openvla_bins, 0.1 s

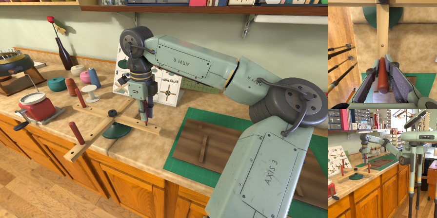R -68 22 504, 0 80 60, 37 -56 74, 13. Base. Camera 446, 0 -80 -61

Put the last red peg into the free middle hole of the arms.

128 130 129 128 128 128 17 128 128 128
